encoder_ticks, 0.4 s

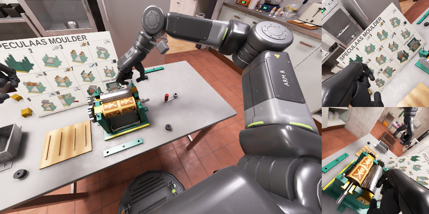R joints 117 39 -99 92 129 -64 -44, 496 -82 960, -1 0 -100, -1 100 0, 18, tips 17 24 107, 17 69 108, 6 44 74, -10 41 65, -21 39 59. L joints 136 62 -109 111 88 -68 40, 510 260 1013, 0 0 -100, -98 19 0, 17, tips 17 -24 107, 17 -70 108, 6 -43 74, -10 -40 66, -21 -39 60. Torso joints 191. Base. Camera 141 -32 1265, 53 -29 -80, -40 -91 6
3375,2488,917,3090,3515,1323,1548,18,17,24,107,17,69,108,6,44,74,-10,41,65,-21,39,59,3596,2752,809,3312,3051,1277,2500,17,17,-24,107,17,-70,108,6,-43,74,-10,-40,66,-21,-39,60,191,0,0,2048

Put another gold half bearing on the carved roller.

3399,2480,943,3068,3529,1283,1563,18,16,23,107,17,69,108,6,44,73,-10,40,66,-21,39,59,3596,2752,809,3312,3051,1277,2500,17,17,-24,107,17,-70,108,6,-43,74,-10,-40,66,-21,-39,59,191,0,0,2048
